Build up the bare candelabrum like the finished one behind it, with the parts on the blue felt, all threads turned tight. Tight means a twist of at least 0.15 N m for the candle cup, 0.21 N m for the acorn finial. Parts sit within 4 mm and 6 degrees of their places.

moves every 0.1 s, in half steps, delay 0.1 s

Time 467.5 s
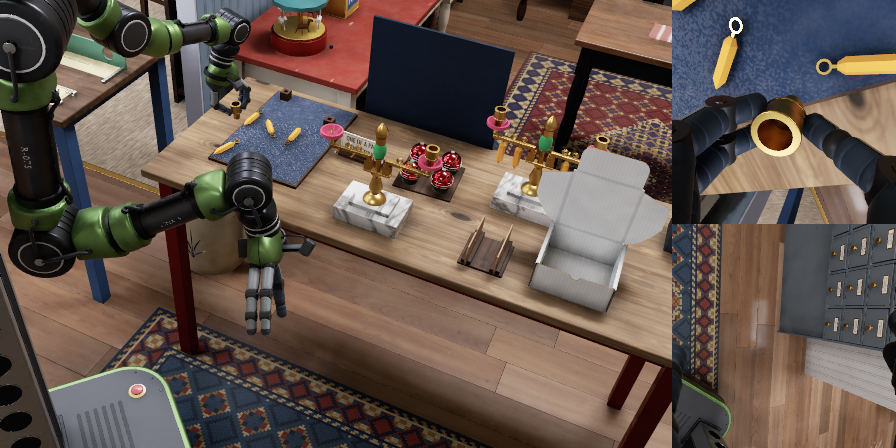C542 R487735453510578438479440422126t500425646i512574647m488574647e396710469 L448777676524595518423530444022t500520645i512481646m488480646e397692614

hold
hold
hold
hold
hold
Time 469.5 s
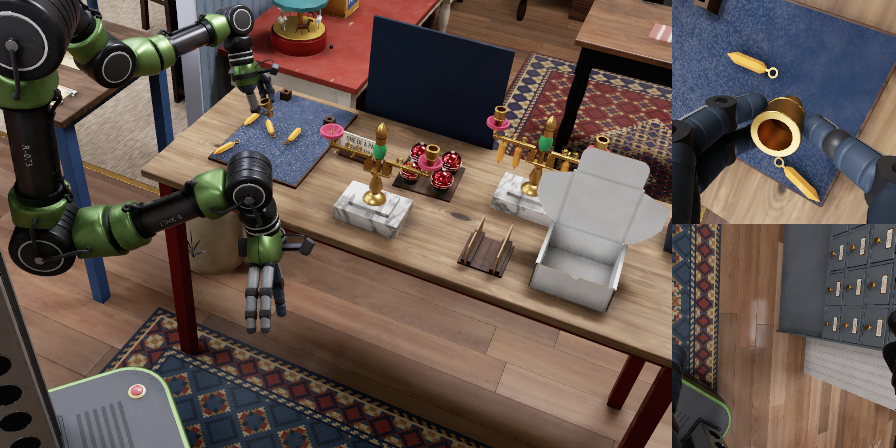C542 R487735454510577437479440423126t500425646i512574647m488574647e396710469 L475758653537589525505525403022t500520645i512481646m488480646e390703596

L584434414446390464500
L587434413448390465500
L587434413449392472500
L589438414451398483500
L586446421451410512500
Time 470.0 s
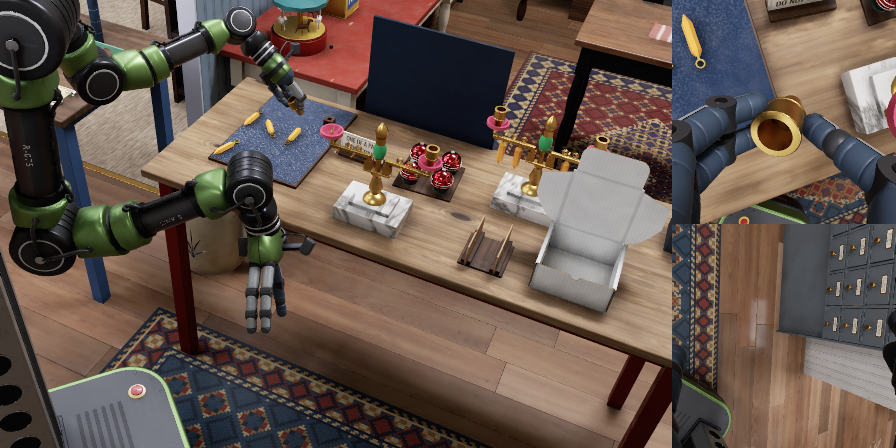C542 R487735454510577437479440423126t500425646i512574647m488574647e396710469 L494744634537590522577483439022t500520645i512481646m488480646e388706586

L579456432454424541500
L572466444460438563500
L564478451469448574500
L550490458479460565500
L539500464487470551500
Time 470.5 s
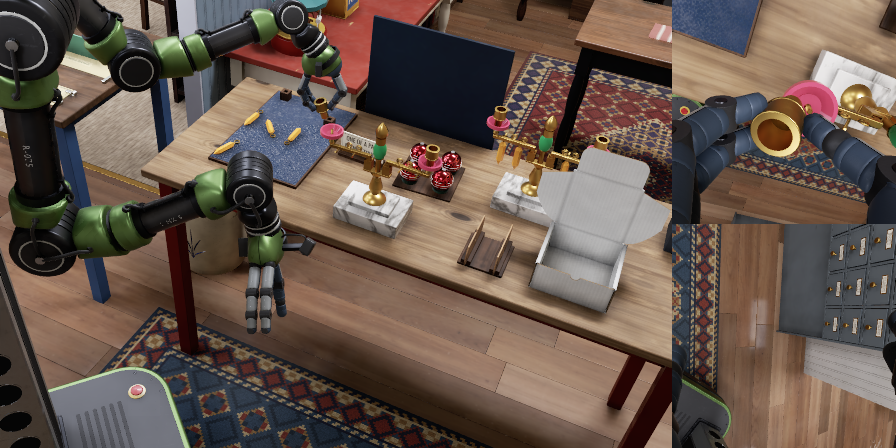C542 R487735454510577437480440423126t500425646i512574647m488574647e396710469 L509737621493600504599507489022t500520645i512481646m488480646e418689591

L522512474494478534500
L509516484498484519500
L501514494501492509500
hold
hold
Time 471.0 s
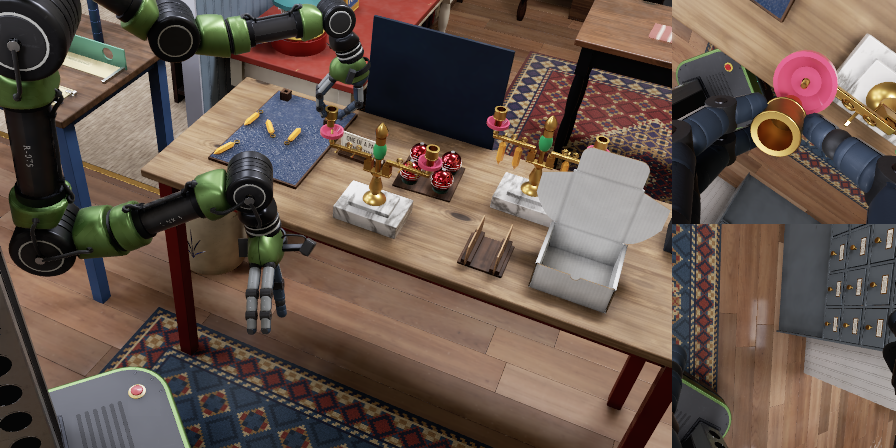C542 R487735454510577437479440423126t500425646i512574647m488574647e396710469 L513739616472596498596528502022t500520645i512481646m488480646e429679591

hold
hold
hold
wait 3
L497502501
hold
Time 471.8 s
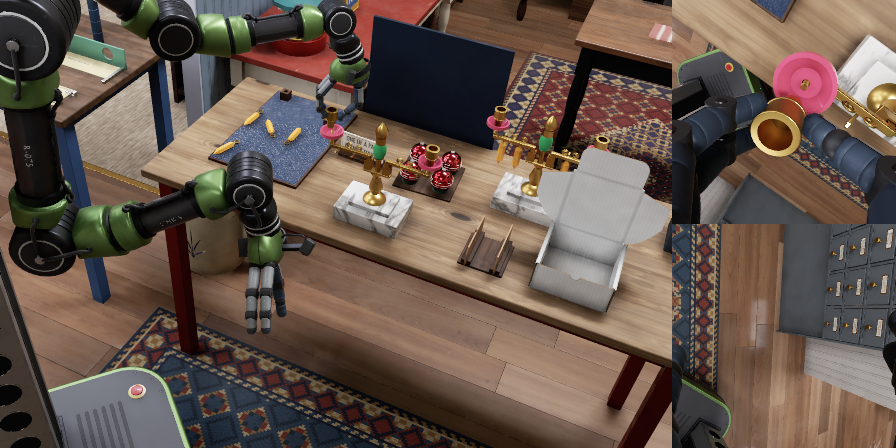C542 R487735454510577437479440423126t500425646i512574647m488574647e396710469 L513739616472596498596528502022t500520645i512481646m488480646e429679592

hold
hold
L498502510500498496500
L501506518501498492500
L501514518502500490500
L500518511
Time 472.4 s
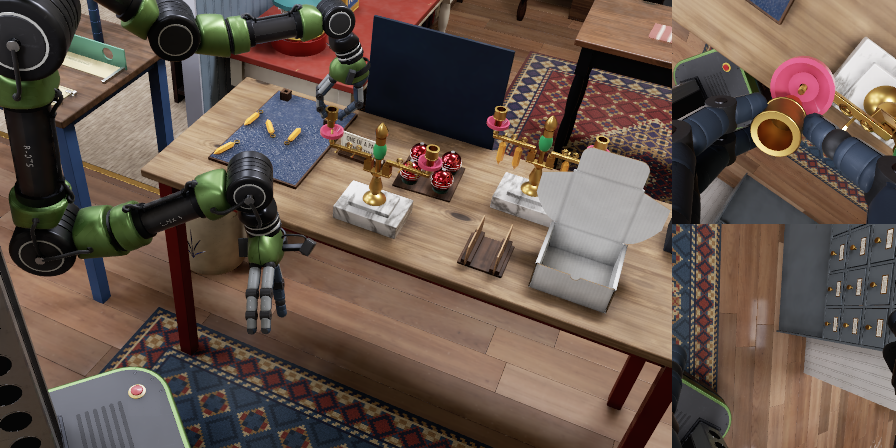C542 R487735454510577437479440423126t500425646i512574647m488574647e396710469 L514740618475597498597525503022t500520645i512481646m488480646e428680592

L498520504
L497520501
L498518499
L496518498
hold
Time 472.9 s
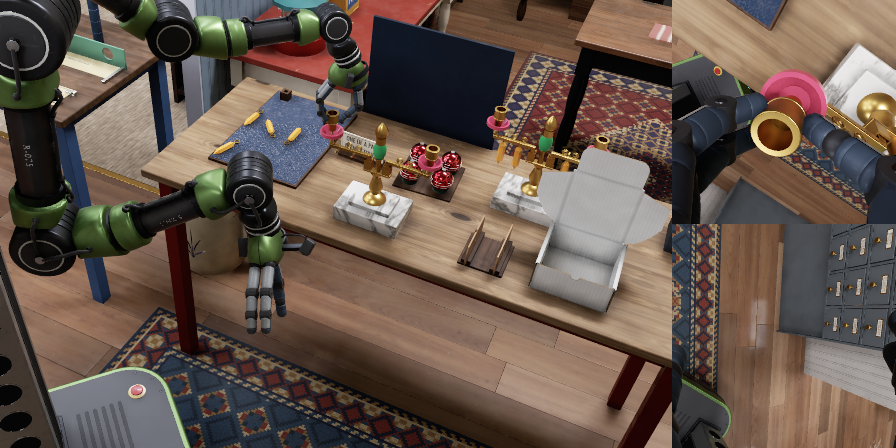C542 R487735454510577437479440423126t500425646i512574647m488574647e396710469 L514744619477597499597523502022t500520645i512481646m488480646e428680592

hold
L498502499
hold
hold
L497502497500548500500
L496502494503598499500
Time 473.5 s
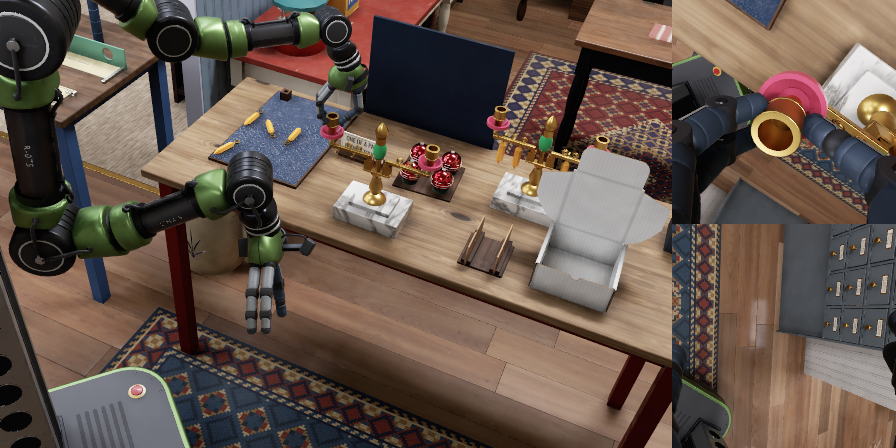C542 R487735454510577437479440423126t500425646i512574647m488574647e396710469 L514745619477597499597523501022t500520645i512481646m488480646e428680592

L495502491503634499500
L494502493503644497500
L492500492503646499500
L492500494503646499500i500509497m500509498
L491502496503646499500
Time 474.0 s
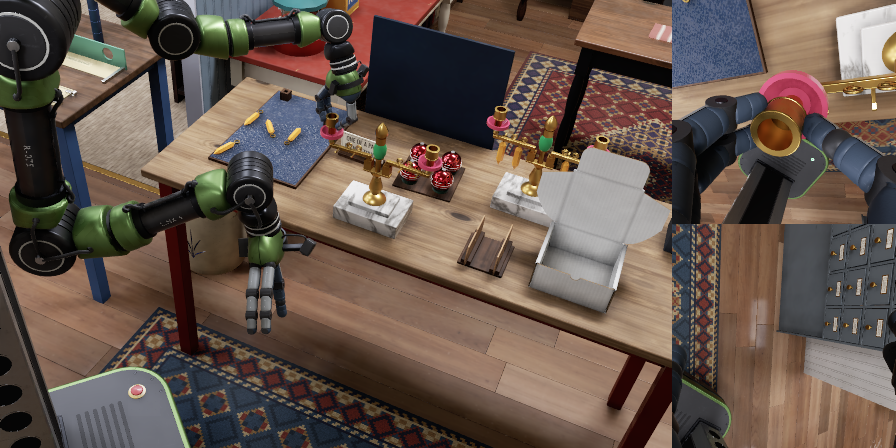C542 R487735454510577437479440423126t500425646i512574647m488574647e396710469 L514745618488597521555524420022t500520645i512481646m488480646e429679593

L490502498503646499500
L489502500503646499500
L491502501503646499500
L490502502503644499500
L492502503503644499500
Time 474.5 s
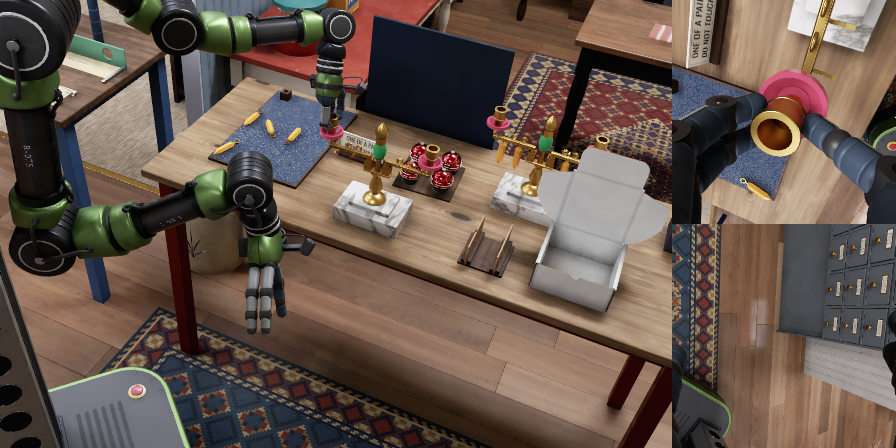C542 R487735454510577437479440423126t500425646i512574647m488574647e396710469 L513745618516596522453526416022t500520645i512481646m488480647e431676594

L492502503504646500500
L494502504504646500500
L496502505504646500500
L496502505504646500500
L498502506504646500500
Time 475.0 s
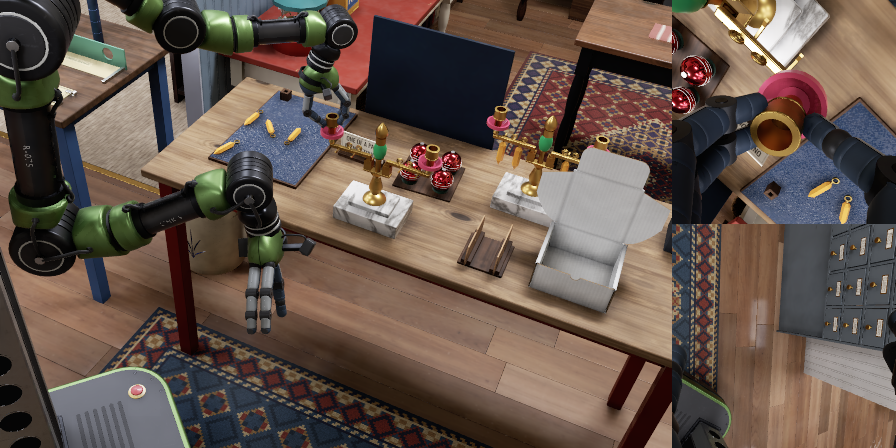C542 R487735454510577437479440423126t500425646i512574647m488574647e396710470 L512745619529596498404529503022t500520645i512481646m488480647e431676593

L499502506504646500500
L500502504504646500500
L501502503505646498500
L503502503505646498500
L504502502505646498500
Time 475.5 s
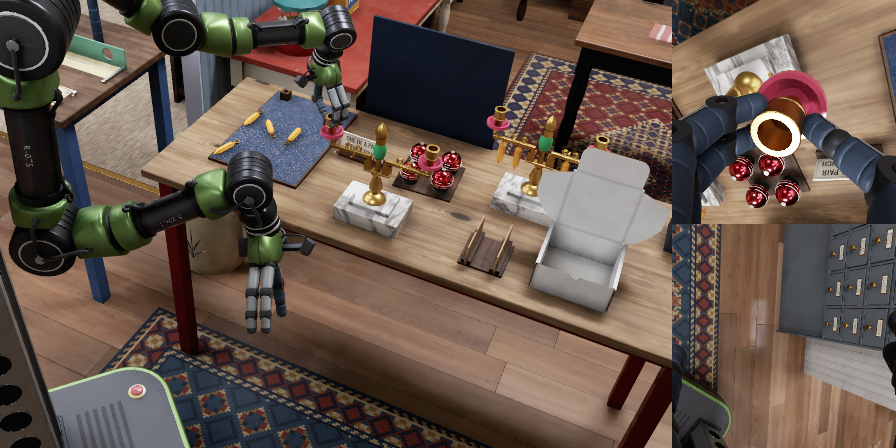C542 R487735454510577437479440423126t500425646i512574647m488574647e396710469 L512745619513596475460528587022t500520645i512481646m488480647e430678592

L504502500505646498500
L504502500505646498500
L503502497503646497500
L503502497503638497500
L503502499503596497500
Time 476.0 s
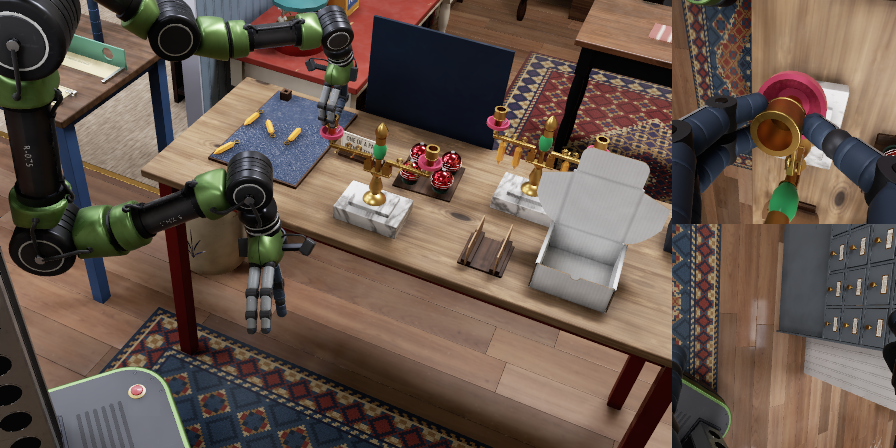C542 R487735454510577437479440423126t500425646i512574647m488574647e396710469 L513745619485597479561526575022t500520645i512481646m488480647e428680592

L500502500502550496500
hold
hold
hold
Lt500491497i500506498m500507498
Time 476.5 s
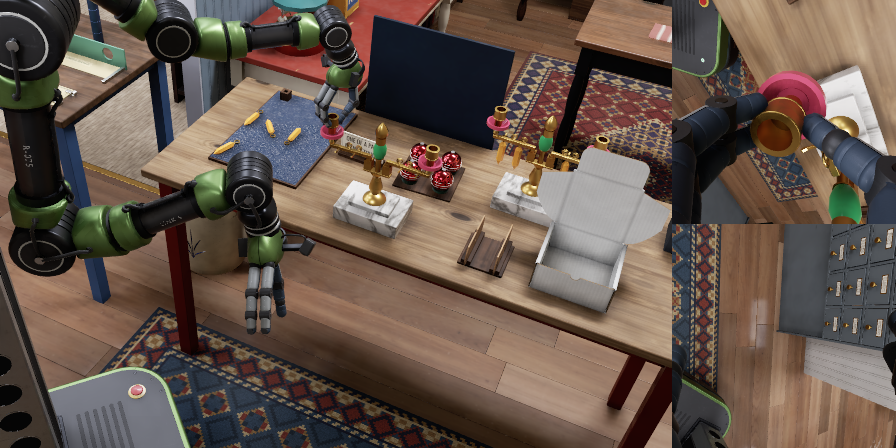C542 R487735454510577437479440423126t500425646i512574647m488574647e396710469 L514745619481597485582524552022t500520645i512481646m488480647e428680592

L496502498499492502500t500497499i500502499m500503499
L496502500494450504500t500501500i500499500m500499500
L493502501490404509500t500502500i500498500m500498500
L492502503489368506500t500503500i500497500m500497500
L492500503491356505500t500504500i500496500m500496500
L490500502497352503500t500507500i500493500m500494500
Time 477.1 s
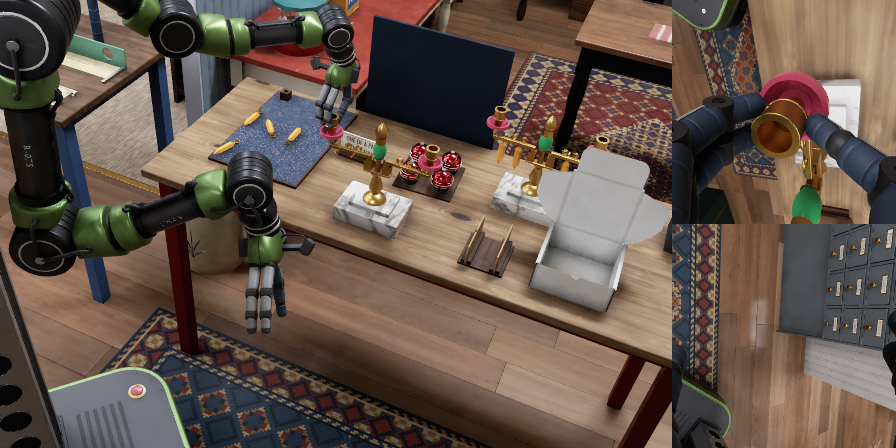C542 R487735454510577437479440423126t500425646i512574647m488574647e396710469 L513746619490595471540530586029t500523645i512478646m488477647e430678593

L491500501497352503500
L490500498497352501500t500503500
L493500497497354503500
L493500497497354503500
L495500496497354503500
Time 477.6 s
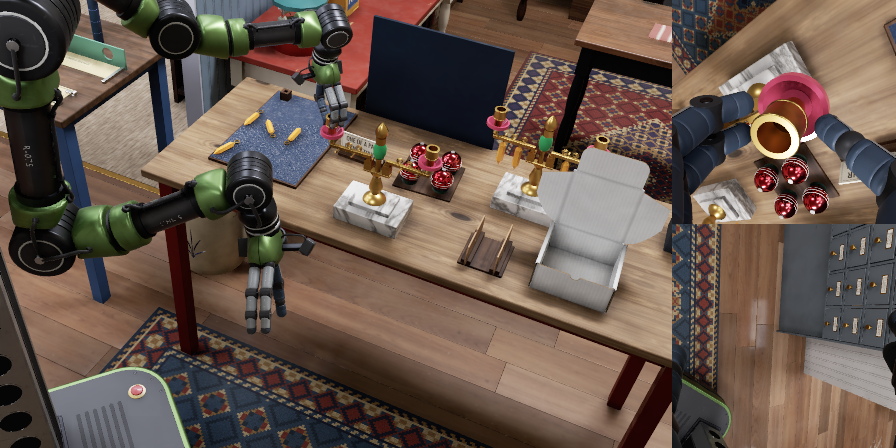C542 R487735454510577437479440423126t500425646i512574647m488574647e396710469 L512746619522594475440533573040t500529645i512472646m488472647e429679593

L494502493497352503500
L496500494497352503500
L496500494495354502500
L499500493495354502500
L501500494495354502500
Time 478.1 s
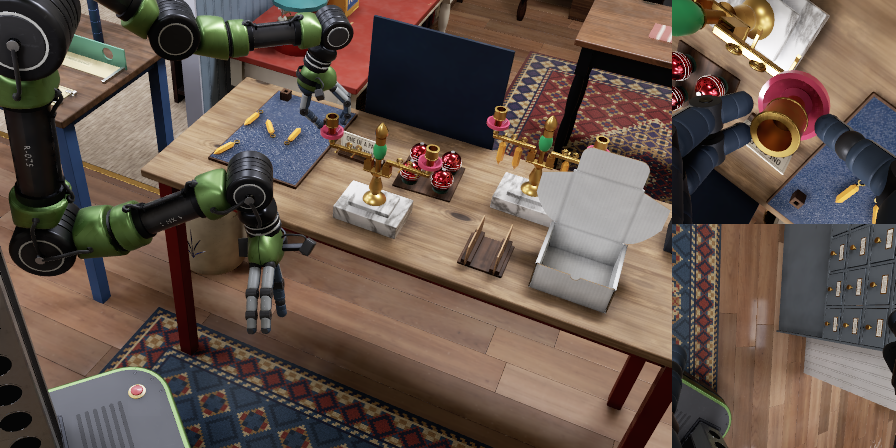C542 R487735454510577437479440423126t500425646i512574647m488574647e396710469 L512745618532595506408533478040t500529645i512472646m488472647e429679592

L502500494495352502500
L502500496495352502500
L502502496495352502500
L503500499495352502500
L503500499496352500500
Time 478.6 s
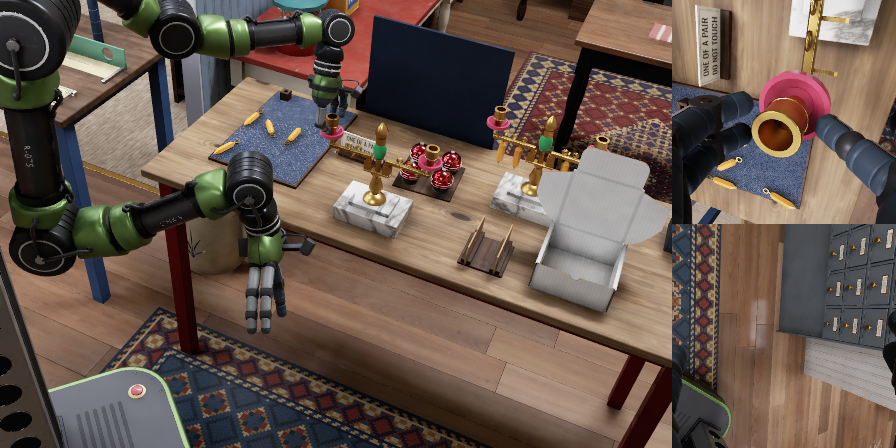C542 R487735454510577437479440423126t500425646i512574647m488574647e396710469 L513746618509595528479530407040t500529645i512472646m488472647e430678592

L504500502497352501500
L504502502497354501500
L503502503496354500500
L502500505496354500500m500501500
L501500507496354500500t500496499i500503500m500504499
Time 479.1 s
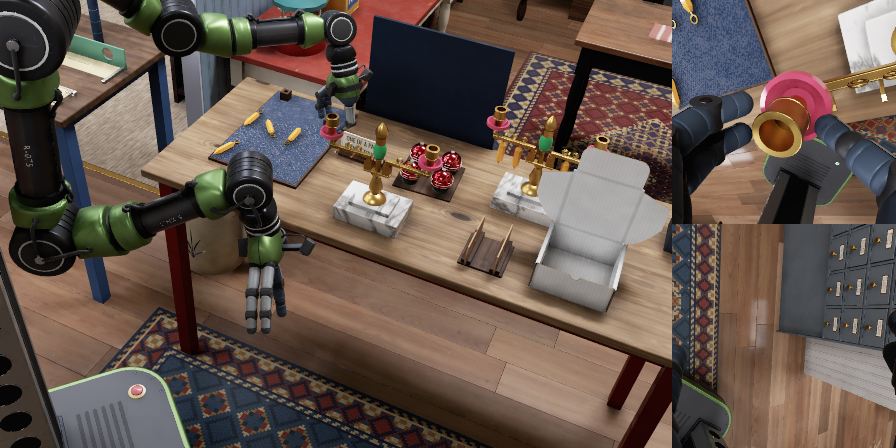C542 R487735454510577437479440423126t500425646i512574647m488574647e396710469 L514746618478596518575528440040t500529645i512472646m488472647e430677593

L500500504496362500500t500497500m500504500
L499502502498402499500t500489500i500511500m500511500
L500500500501448498500t500498500i500502500m500502500
L498500499501484498500t500493498i500505499m500506498
L496500498500506500500t500491497i500506498m500507497
